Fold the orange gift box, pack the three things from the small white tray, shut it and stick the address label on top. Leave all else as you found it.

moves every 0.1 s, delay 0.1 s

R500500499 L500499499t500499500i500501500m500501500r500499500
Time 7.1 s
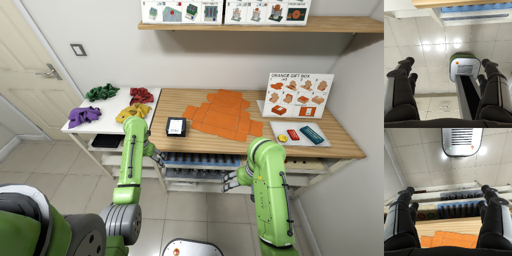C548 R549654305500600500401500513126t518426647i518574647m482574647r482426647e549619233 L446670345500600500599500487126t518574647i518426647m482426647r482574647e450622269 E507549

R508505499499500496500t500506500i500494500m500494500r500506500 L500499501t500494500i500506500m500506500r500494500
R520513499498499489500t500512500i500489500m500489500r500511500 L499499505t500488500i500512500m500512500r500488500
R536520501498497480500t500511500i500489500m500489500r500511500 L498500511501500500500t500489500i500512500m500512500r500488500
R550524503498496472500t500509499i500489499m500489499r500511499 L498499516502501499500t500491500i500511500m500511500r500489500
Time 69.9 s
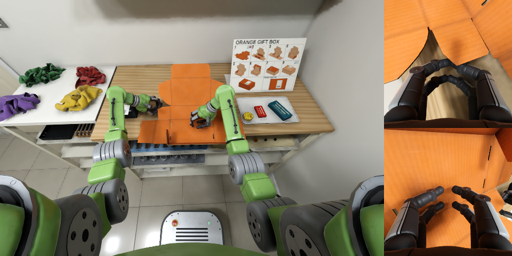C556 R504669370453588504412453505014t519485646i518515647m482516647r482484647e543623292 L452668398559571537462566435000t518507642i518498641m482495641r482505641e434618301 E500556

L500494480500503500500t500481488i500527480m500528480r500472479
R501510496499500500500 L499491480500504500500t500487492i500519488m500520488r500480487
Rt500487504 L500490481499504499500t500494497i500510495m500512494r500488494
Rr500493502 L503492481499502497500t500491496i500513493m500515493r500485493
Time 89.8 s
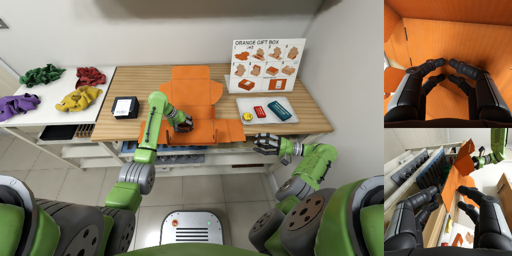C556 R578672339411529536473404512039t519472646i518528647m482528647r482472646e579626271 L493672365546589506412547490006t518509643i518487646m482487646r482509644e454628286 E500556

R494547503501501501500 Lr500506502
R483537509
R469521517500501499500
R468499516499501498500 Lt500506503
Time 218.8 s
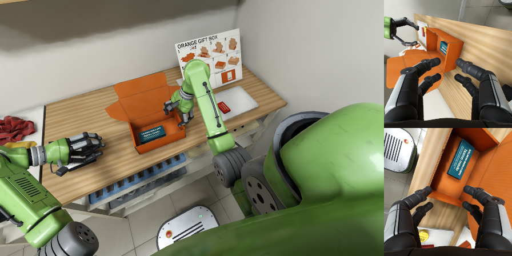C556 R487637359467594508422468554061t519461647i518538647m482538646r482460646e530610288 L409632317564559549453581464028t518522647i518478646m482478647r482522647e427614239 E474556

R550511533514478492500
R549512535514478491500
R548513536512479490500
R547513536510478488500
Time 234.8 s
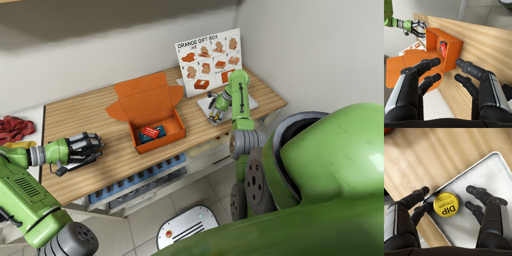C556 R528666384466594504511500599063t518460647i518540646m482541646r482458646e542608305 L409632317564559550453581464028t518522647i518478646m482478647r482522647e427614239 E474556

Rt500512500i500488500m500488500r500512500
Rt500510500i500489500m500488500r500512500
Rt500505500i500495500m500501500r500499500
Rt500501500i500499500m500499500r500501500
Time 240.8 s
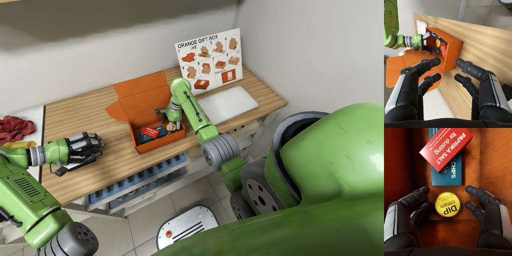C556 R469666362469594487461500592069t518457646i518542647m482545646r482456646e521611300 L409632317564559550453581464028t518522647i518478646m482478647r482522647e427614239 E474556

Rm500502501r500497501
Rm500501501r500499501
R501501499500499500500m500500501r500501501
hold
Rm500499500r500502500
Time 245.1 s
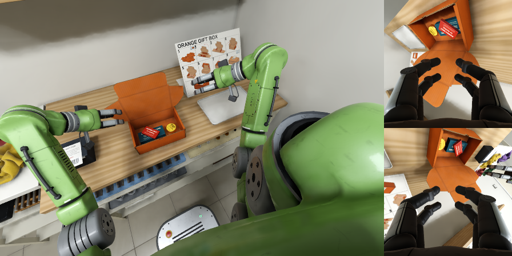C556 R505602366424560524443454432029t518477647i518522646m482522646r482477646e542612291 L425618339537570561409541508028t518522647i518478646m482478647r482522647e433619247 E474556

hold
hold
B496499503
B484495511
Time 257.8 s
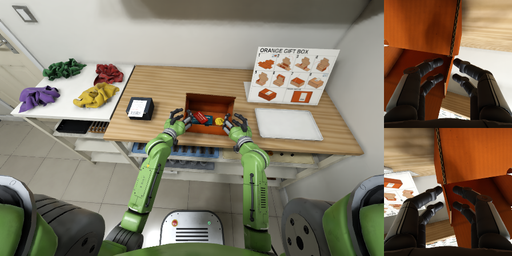C556 R547646361481528594402486484019t519482647i518517646m482517647r482482647e544643228 L490646368541528587409514539018t518517646i518483646m482483647r482518647e448643240 E500556

R502497483492480512500 L494497484489520490500
R503497480492481515500 L493497480489520487500
R509497481492484516500 L487496483489517486500
R517496487492487517500 L481497491488513486500
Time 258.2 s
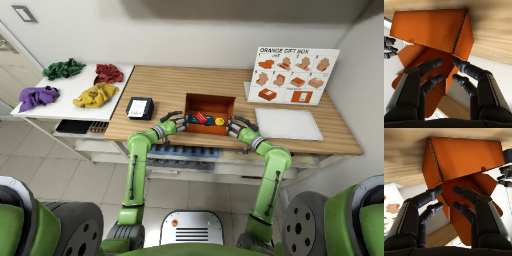C556 R547645353451531582414466461019t519482647i518517646m482517647r482482647e543644237 L488645360567530567426534558019t518517646i518483646m482483647r482518647e449643244 E500556

R522497491491489517500 L477497497487510486500
R524497493489490517500t500499500i500501500m500501500r500499500 L476497499486509486500t500501500i500499500m500498500r500501500
R524494502480495519500t500496500i500504500m500504500r500497500 L478485505478506488500t500507500i500493500m500493500r500507500
R525488513469500521500 L481468513467502492500t500512500i500488500m500487500r500512500
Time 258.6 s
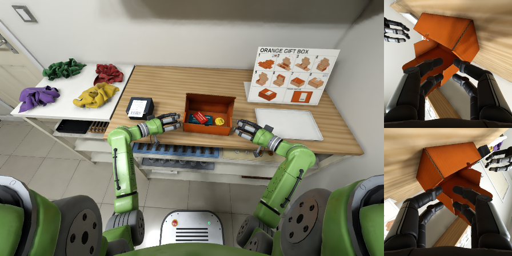C556 R556643349433527569432441457020t519482647i518517646m482518647r482482647e552643249 L478643358581527552444559558019t518518646i518482646m482482647r482518647e446641256 E500556

R526485520461503522500r500497500e538478546 L484456519459497497500t500511500e489487534
R527484523457505521500 L486452522457495500500
R527483523457508519500 L494449527457495504500
R526484523457510516500 L504446530458495508500
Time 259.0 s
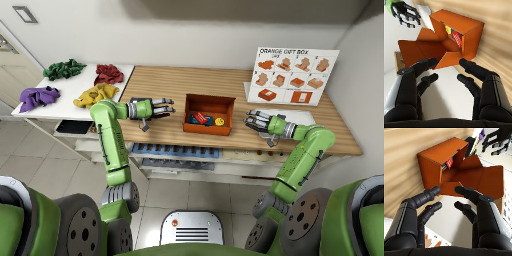C556 R567639357426539554455411503026t519478647i518521646m482521647r482479647e568633268 L472627366581547534446583514042t518530646i518471646m482471647r482529647e439628283 E500556

R518487520459513515500 L514450532465497509500i500499500
R507492516464516513500 L520459533474502508500
R499497512469517511500 L522469530482506506500
R497498510475515509500 L520478525488507503500
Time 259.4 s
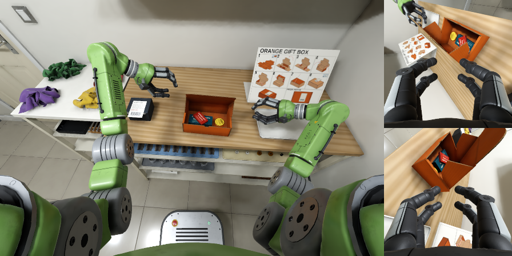C556 R573635365425550543481421558027t519478647i518521646m482521647r482479647e574623279 L478608379574567507436574477044t518530646i518470646m482470647r482529647e441597308 E500556

R497498508480512507500 L518487521493508501500
R498499507482511506500 L518490520495508500500
R498499507482511506500 L517491519495507500500
R498499511476516508500e501495506 L511494512497505501500e507464519
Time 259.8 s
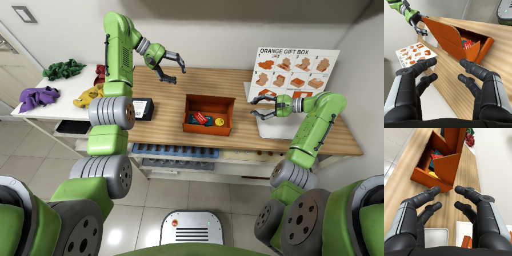C556 R572635369427555540501442581027t519478647i518521646m482521647r482479647e575619282 L486602389573568490432570477044t518530646i518470646m482470647r482529647e445578322 E500556

R497498515468522510500e501498507 Le503482507
R496497517464525511500
R496497516465525510500
R497497510477518506500
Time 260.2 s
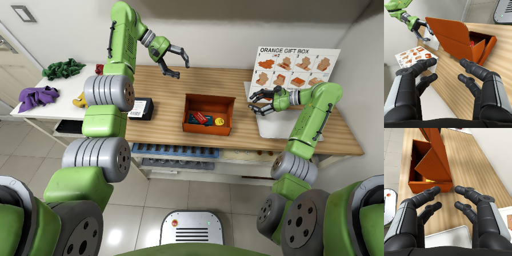C556 R571634375430562536535486593027t519478647i518521646m482521647r482479647e576613290 L488600391572568486431569478044t518530646i518470646m482470647r482529647e445572323 E500556

R499499503491508502500
hold
hold
R499499498
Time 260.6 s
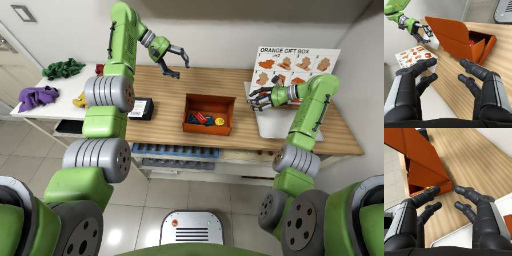C556 R571634377432565534545500589027t519478647i518521646m482521647r482479647e576611291 L488600391572568486431569478044t518530646i518470646m482470647r482529647e446573323 E500556

hold
L499500497
Re500487501
Re500487501
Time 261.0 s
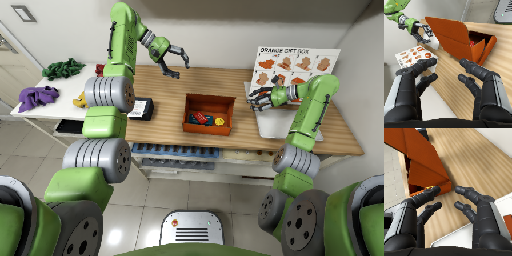C556 R571634377432565535545500589027t519478647i518521646m482521647r482479647e576611290 L488601391572568486431569478044t518530646i518470646m482470647r482529647e446573323 E500556

L499499497
hold
hold
R489502510486511504500 L510503482
R479506522471522507500 L521506468499500499500
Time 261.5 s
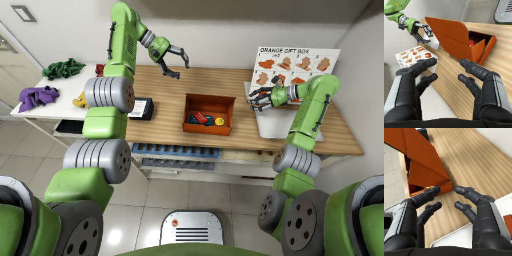C556 R571634378432565534547502588027t519478647i518521646m482521647r482479647e575610292 L488600390572568486431569478044t518530646i518470646m482470647r482529647e446575321 E500556

R474507528466528507500 L531507467499501499500
R474507528466530506500 L536503476
R474507528467531506500 L541502483
R473508527469530504500 L541501489
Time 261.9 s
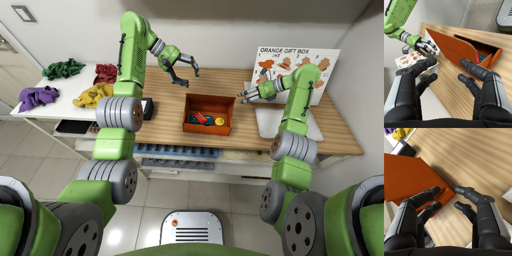C556 R561638389437573526573545552027t519478647i518521646m482521647r482479647e571600303 L502603379572568486431569478044t518530646i518470646m482470647r482529647e454584313 E500556

R467514522475523502500 L527500494
R461519516481514501500 L509501494
R457522512484509500500e481493524 L500509484e500501499
R457521512486508499500 L500518473
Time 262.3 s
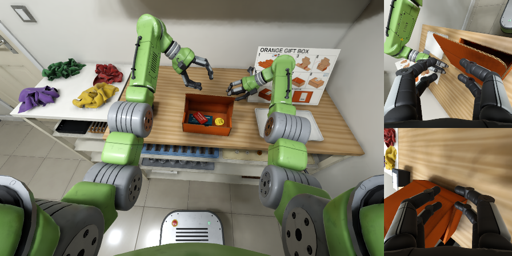C556 R547645398440578517580559512027t519478647i518521646m482521647r482479647e564594313 L511604376572568485431569478044t518530646i518470646m482470647r482529647e457586310 E500556

R461520510488508498500 L501520470
R468516508490507498500 L501517473501500500500
R472515506492506499500 L502518474502501500500
R478511502495504499500 L503523472507501499500
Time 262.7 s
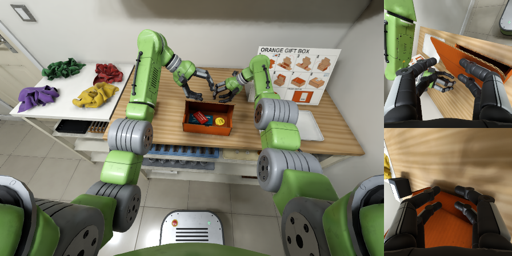C556 R532653403442581508581558493027t519478647i518521646m482521647r482479647e558587323 L512612365572568487431569479043t518529646i518470646m482470647r482529647e457596299 E500556

R483509498 L503526470512500498500
R486507495 L501528469514500497500t501501501
R486507494 L500530469515501497500t501502501
R487506493 L499531470515501498500
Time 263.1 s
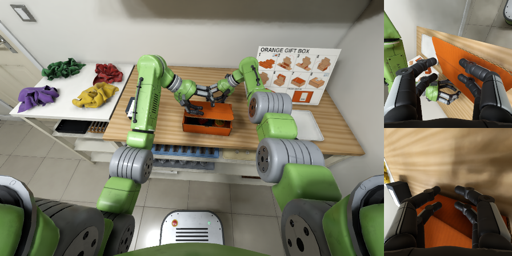C556 R525657403443582507581557489027t519478647i518521646m482521647r482479647e554588323 L513623353574567499433574491042t518528646i518470646m482470647r482529647e455614281 E500556

R490505493 L498532471515500499500
R494503494 L497531471514500498500
L497530473515501498500t500503500
L498530481518501497500
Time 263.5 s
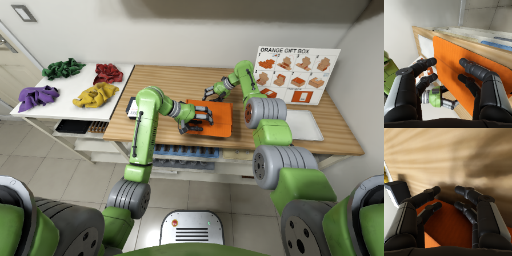C556 R522659401443582507581557489027t519478647i518521646m482521647r482479647e553591321 L512636342576564513435576508043t519529647i518470646m482470647r482529647e452627261 E500556

L499530488522501495500
L499529492524500496500t499502501
L499528494524499497500
L500525496524500497500
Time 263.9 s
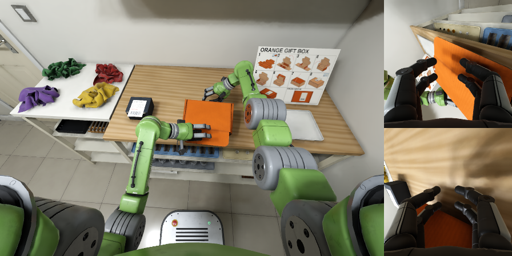C556 R522659402443582507581557489027t519478647i518521646m482521647r482479647e553591322 L512649337579551534439571535044t518530647i518470646m482470647r482529647e449636243 E500556

L500523499525500496500t500502500
L500521501525500496500
L500519502525499496500
L500518503525498497500
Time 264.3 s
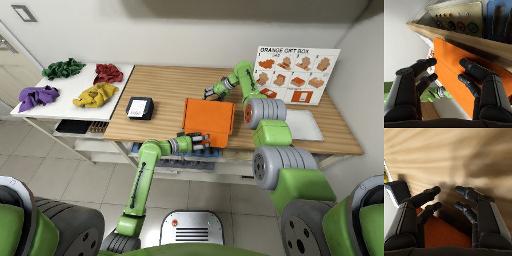C556 R522659402443582507581557489027t519478647i518521646m482521647r482479647e553591322 L512656338581534547443559556044t518530647i518470646m482470647r482529647e447641232 E500556

L500517503523498498500
L500510502514498499500
hold
hold
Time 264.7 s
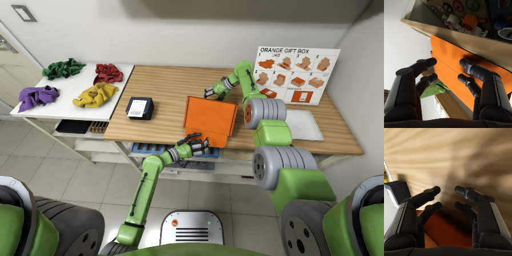C556 R522659402443582507581557489027t519478647i518521646m482521647r482479647e553591322 L512661339581519556442544569043t518530646i518470646m482470647r482529647e446643229 E500556

L500499500
L500494502498501500500t501502501
L501489503496501500500
L501486504496500501500
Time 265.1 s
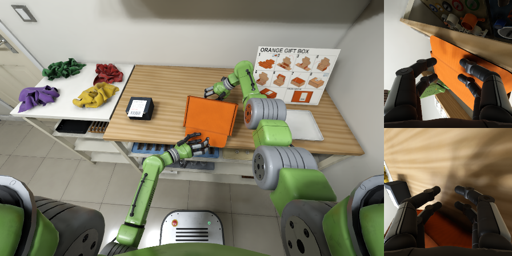C556 R522659402443582507581557489027t519478647i518521646m482521647r482479647e553591322 L512660340581520555443546568044t519530647i518470646m482470647r482529647e446642230 E500556

L501486503495500501500
L500482503495500500500t500499500
L500479504496500500500t499499499
L500479505496500501500
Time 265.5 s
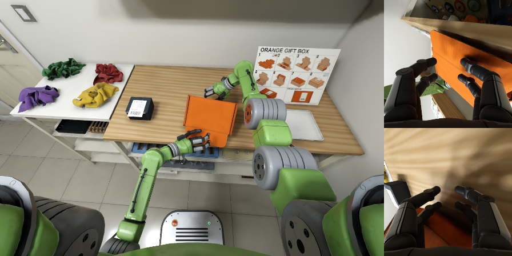C556 R522659402443582507581557489027t519478647i518521646m482521647r482479647e553591322 L512653341581524553442550564045t519531647i518470646m482470647r482529647e447641232 E500556

L501479506497500501500
L501479506498500500500
L501479508
L501482510504500500500
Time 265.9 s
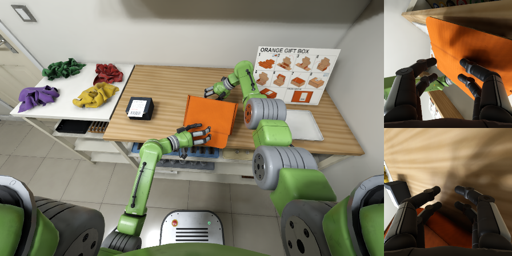C556 R522659402443582507581557489027t519478647i518521646m482521647r482479647e553591322 L513645344581527552442552562044t518530646i518470646m482470647r482529647e448640237 E500556

L501487511508500499500
L501492507507500499500
hold
hold
